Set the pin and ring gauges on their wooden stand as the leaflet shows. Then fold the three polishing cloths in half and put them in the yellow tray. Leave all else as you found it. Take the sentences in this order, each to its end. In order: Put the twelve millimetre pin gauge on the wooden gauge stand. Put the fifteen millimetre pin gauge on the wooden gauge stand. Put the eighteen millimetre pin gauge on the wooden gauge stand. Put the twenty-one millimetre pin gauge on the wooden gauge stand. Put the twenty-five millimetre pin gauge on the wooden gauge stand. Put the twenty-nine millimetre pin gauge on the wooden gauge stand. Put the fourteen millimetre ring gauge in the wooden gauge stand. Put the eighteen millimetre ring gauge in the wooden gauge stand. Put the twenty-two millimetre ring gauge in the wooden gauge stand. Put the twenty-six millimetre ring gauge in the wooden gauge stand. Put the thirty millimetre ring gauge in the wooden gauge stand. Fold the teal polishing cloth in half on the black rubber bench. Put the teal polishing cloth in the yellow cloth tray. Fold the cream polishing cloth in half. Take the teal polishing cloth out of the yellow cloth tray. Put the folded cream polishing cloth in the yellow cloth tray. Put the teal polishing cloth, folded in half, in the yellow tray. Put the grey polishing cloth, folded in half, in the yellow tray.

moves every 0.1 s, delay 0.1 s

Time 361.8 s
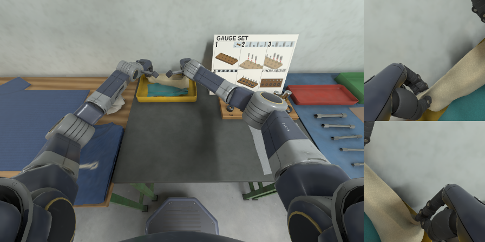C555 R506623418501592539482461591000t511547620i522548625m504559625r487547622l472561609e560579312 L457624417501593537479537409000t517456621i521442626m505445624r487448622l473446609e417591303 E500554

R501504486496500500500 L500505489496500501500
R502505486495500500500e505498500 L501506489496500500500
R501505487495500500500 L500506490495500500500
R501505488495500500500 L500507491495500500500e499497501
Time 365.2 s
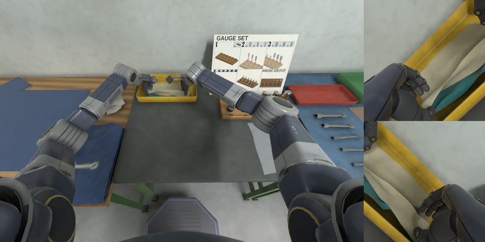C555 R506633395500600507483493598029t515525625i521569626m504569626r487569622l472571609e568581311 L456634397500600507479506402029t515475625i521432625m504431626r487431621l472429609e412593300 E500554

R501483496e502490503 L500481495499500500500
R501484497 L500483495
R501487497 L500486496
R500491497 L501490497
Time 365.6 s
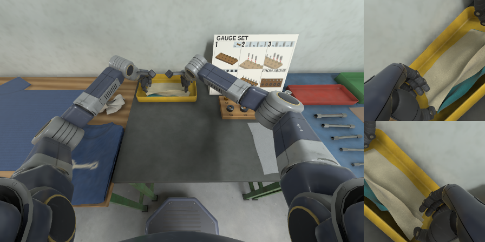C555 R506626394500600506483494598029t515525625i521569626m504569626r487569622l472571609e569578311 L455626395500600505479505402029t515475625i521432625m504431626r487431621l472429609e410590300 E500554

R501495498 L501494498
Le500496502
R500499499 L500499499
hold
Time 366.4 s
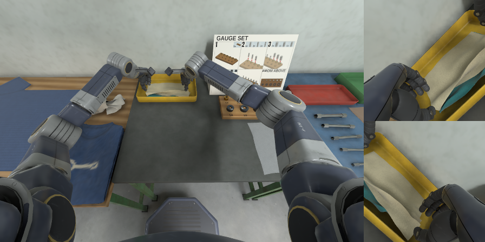C555 R506624394500600505483495598029t515525625i521569626m504569626r487569622l472571609e570577312 L455624395500600505479505402029t515475625i521432625m504431626r487431621l472429609e409589301 E500554

R498507503499501502500 L504507502499499498500
R498508504499501503500 L505509503498499497500
R498509505498502504500 L506510504498498496500
R497510504498502504500 L506510504498498496500
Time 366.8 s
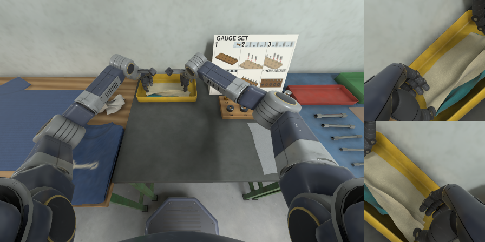C555 R505627396496600503485496599032t515523625i521570626m504570626r487571622l472573609e568578312 L457627397504600503481503402031t515476625i521430626m504430626r487429621l472427609e411590301 E500554

R496510504498502504500 L506510503499498496500
R497510504499502504500 L505511502499498496500
R498511502499501503500 L503512502
R499511501 L503512501
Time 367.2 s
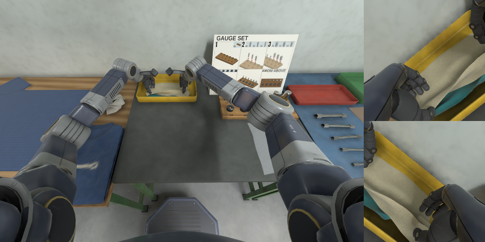C555 R503632398490600500488498599032t515523625i521570626m504570626r487571622l472573609e564580312 L460633398510600500484502401031t515476625i521430626m504430626r487429621l472427609e415591302 E500554

R500511500 L502511500500500500500
R500510499 L500510499
R501509498 L500508499
R500506498 L500506499
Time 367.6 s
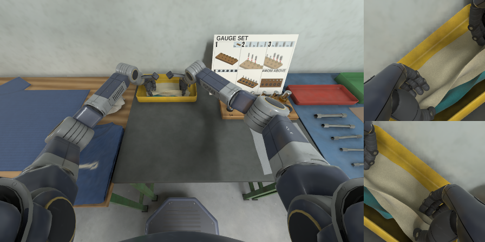C555 R503637398490599500488499599032t515523625i521570626m504570626r487571622l472573609e562582311 L460638399510599500484502401031t515476625i521430626m504430626r487429621l472427609e416593302 E500554

R500502499 L501503498
hold
R501499499
L500499499
hold
R501500499 L501500499
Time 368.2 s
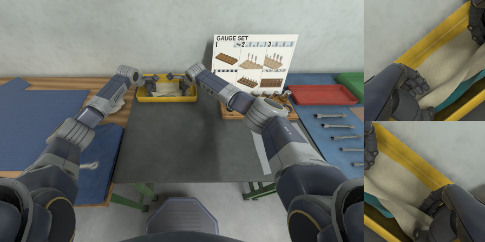C555 R503638399490599500488499599032t515523625i521570626m504570626r487571622l472573609e562583311 L460639399510599500484502401031t515476625i521430626m504430626r487429621l472427609e417594302 E500554

Rt500506500i500495500m500495500r500495500l500496500 Lt500495500i500507500m500505500r500504500l500504500
R500500498i500494500l500495500 Lt500494500m500506500r500505500l500505500
R500500498t500506500i500494500m500494500r500494500l500495500 L500500499i500508500m500506500r500505500l500505500
Rt500505500i500494500m500494500r500494500l500495500 Lt500495499i500508499m500506499r500505500l500505500
Rt500505500i500494500m500494500r500494500l500495500 Lt500495499i500508499m500506499r500505500l500505500
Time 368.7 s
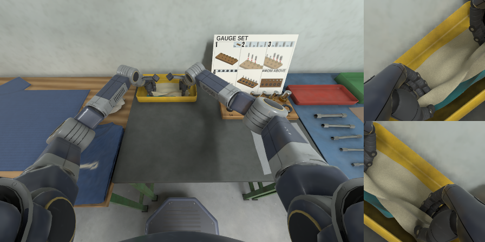C555 R503639399490599500488499599021t515529625i521564626m504565626r487566622l472568609e562583311 L460639399510599500484502401021t515472625i521437626m504435626r487434621l472432609e417594302 E500554

Rt500505500i500494500m500494500r500494500l500494500 Lt500496500i500507500m500506500r500505500l501506500
Rt500506499i500493499m500494499r500494500l500494500 Li500506500m500505500r500505500l501506500
Rt500506499i500493499m500494499r500494500l500494500 Lt499496500i500506500m500505500r500505500l500506500
Rt500506500i500494500m500494500r500494500l500494500 Lt499494500i500508499m500506500r500505500l500505500
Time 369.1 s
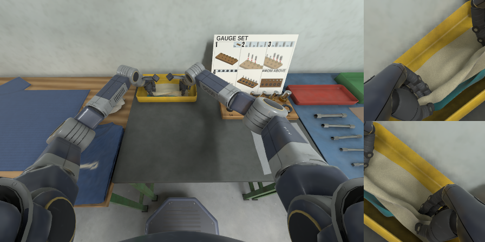C555 R503639399490599500488499599009t515534625i521557626m504558626r487558622l472561609e562583311 L460639399510599500484502401012t516469625i521444626m504441626r487440622l473439609e417594302 E500554

Ri500494500m500494500r500494500l501494500 Lt499493499i499508498m500506499r500505500l500505500
Rt500506500i499493499m500494500r500494500l501494500 Lt500492499i499507498m500507499r500505500l500506500
Rt500509499i499493498m500493499r500494499l500494500 Lt500496499m500507499r500505500l500506500
Rt500509497m500496498l500495500 Lt500497499r500505500l500506500
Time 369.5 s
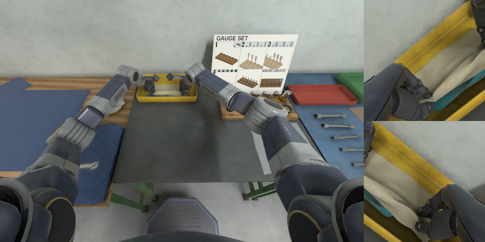C555 R503639399490599500488499599003t515535626i522553626m504553627r487551622l472554610e562583311 L460639399510599500484502401003t515466625i521451625m504446626r487446622l472446609e417594302 E500554

Rt501517495i499491497m501495497 Lt500496499i500502499m500502499r500506500
Rt501523492i499487495m501493496 Lt500489497i499505498m500502498
Rt502524491 Lt501482494i499508497m500504497
Lt501477492i499509496m500505497
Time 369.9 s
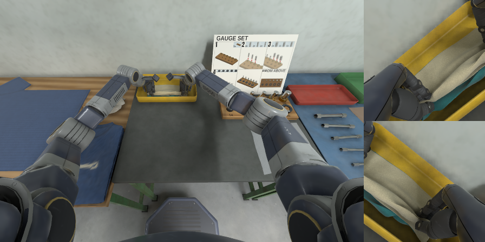C555 R503638399490599500488499599000t516537626i522551626m504552626r487547621l472549610e562583311 L460639399510600500484502401002t516467625i521452625m504449626r487452622l472451610e417594302 E500554

hold
Ri497487495
hold
Lt501480493
hold
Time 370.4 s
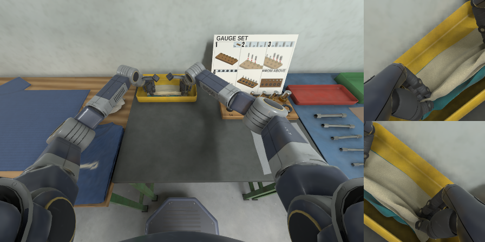C555 R503638399490599500488499599000t515537626i521551626m503552626r487547621l472549610e562583311 L460639399510600500484502401000t516464625i522450625m503449625r487453622l472451609e417594302 E500554

hold
R501498499 L500497499
R501495500 L500494499
R501491500 L500491500
R500489500 L501489501e500492505
R500488500e500492503 L501487501e500490505
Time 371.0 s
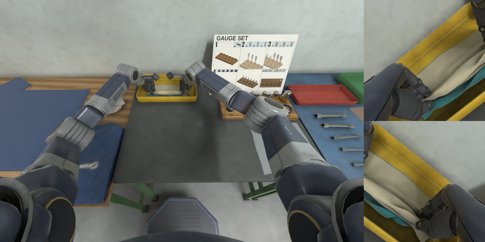C555 R503637399490599500488499599000t515538626i521551626m504551626r487547621l472549610e562583311 L460637399510600500484502401000t516464625i522450626m503449625r487453622l472451609e416593302 E500554

R500488500 L500488500500500500500
R501489500 L500490499
R500492499 L500492500
hold
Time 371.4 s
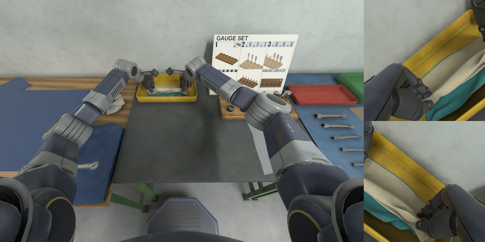C555 R503632399490599500488499599000t515538626i521551626m504551626r487547621l472549610e562580312 L460633400510599500484502401000t516464625i522450626m503449625r487453622l472451609e416590303 E500554

L501498499
hold
R501499499
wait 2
R500496500 L500496500
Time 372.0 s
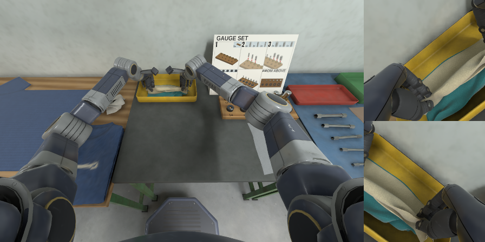C555 R503631400490599500488499599000t515538626i521551626m504551626r487547621l472549610e562579312 L460632400510599500484502401000t516464625i522450626m503449625r487453622l472451609e416590303 E500554

R500493502 L500493502
R501489503 L501489504
R501487504 L501487504
R501488504 L501488504
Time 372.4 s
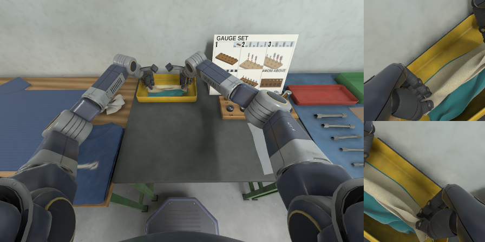C555 R503628401490599500488499599000t515538626i521551626m504551626r487547621l472549610e562578313 L460629401510599500484502401000t516464625i522450626m503449625r487453622l472451609e416588305 E500554

R501491502 L500491502
R501495501 L500495500
R500498499
L501499499
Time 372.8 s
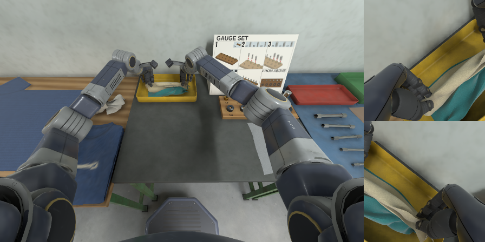C555 R503625403490599500488499599000t515538626i521551626m504551626r487547621l472549610e560576313 L460626403510599500484502401000t516464625i522450626m503449625r487453622l472451609e417586306 E500554

hold
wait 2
R501502499
R501505500501500500500 L501499500501500500500
R502508501
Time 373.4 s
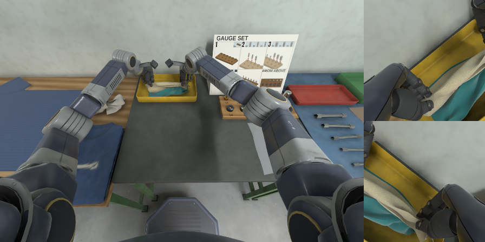C555 R503626403490599500488499599000t515538626i521551626m504551626r487547621l472549610e560576313 L460626403510599500484502401000t516464625i522450626m503449625r487453622l472451609e417586306 E500554

R503511501501501500500 L502500501501500500500
R503512501502501501500 L502500501502500500500
R503513501502500500500 L502500501
R503513502 L502500501501500500500
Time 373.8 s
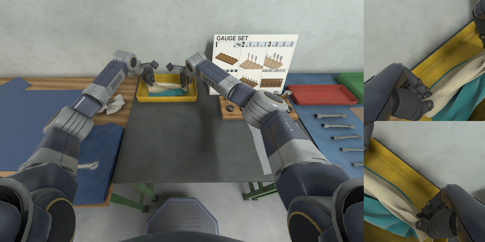C555 R503630404489599502488497599000t515538626i521551626m504551626r487547621l472549610e560579313 L461626404510599502484504401000t516464625i522450626m503449625r487453622l472451609e418587306 E500554

R502512501501500500500 L502499501501500500500
R502510501 L501499501501500500500
R502507500501500500500t502522492 L500499500501500500500
Rt501513495i499495498m500501498r499507501l499506501 L500499499
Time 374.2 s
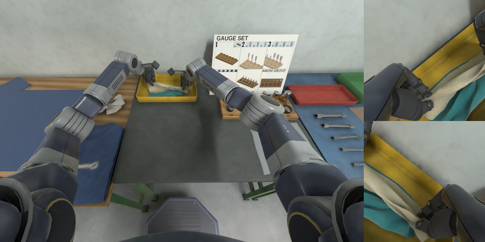C555 R504636405489599503488496599000t515538626i521551626m504551626r487547621l472549610e558581312 L462626405510599503484505401000t516464625i522450626m503449625r487453622l472451609e418587306 E500554

Rt500495499i500511501m500513500r499515501l498517501
Rt500483499i500520501m501517500r499523502l499524500
Rt500481499i500519499m501520500r500520500l501517499
Ri500517498r501513499
